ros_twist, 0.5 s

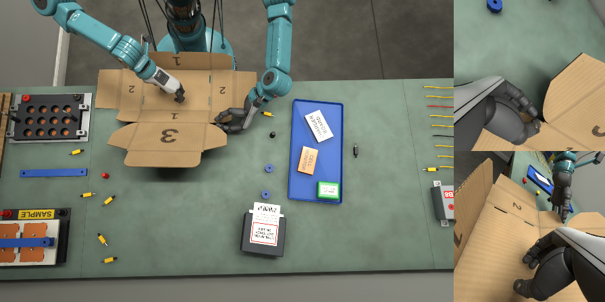R 445 -15 19, -2 -4 -100, 49 87 -5, 30, tips 15 24 124, 21 69 126, 4 70 126. L 559 141 54, 0 -97 -24, -50 -20 84, 10, tips 17 -40 121, 21 -59 123, 4 -69 124. Base. Camera 899 159 1007, -24 1 -97, 2 100 0

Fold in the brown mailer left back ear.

right_twist: {linear: {x: 0.000, y: 0.000, z: 0.000}, angular: {x: 0.00, y: 0.00, z: 0.00}}
right_gripper: {position: 0.036}
right_thumb: {thumb_x: 0.000, thumb_y: 0.000, thumb_z: 0.000}
right_index: {index_x: 0.000, index_y: 0.000, index_z: 0.000}
right_middle: {middle_x: -0.001, middle_y: -0.001, middle_z: -0.002}
left_twist: {linear: {x: -0.018, y: 0.039, z: -0.020}, angular: {x: 0.06, y: 0.06, z: -0.01}}
left_gripper: {position: 0.031}
left_thumb: {thumb_x: -0.001, thumb_y: 0.017, thumb_z: 0.004}
left_index: {index_x: 0.000, index_y: -0.012, index_z: 0.002}
left_middle: {middle_x: -0.002, middle_y: -0.004, middle_z: 0.003}
cmd_vel: {linear: {x: 0.000, y: 0.000}, angular: {z: 0.000}}
